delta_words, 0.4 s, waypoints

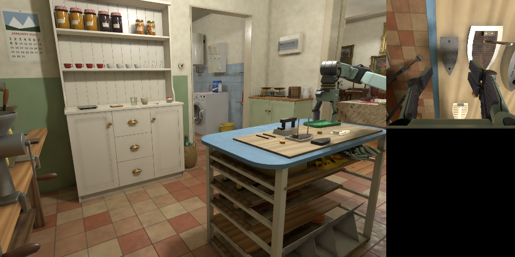R 659 211 1104, 0 100 0, -51 0 86, 72. Base. Camera 1129, -1 22 98, 100 3 0

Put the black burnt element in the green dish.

R left 68 up 26 away 31 tipaway 0 B500500500
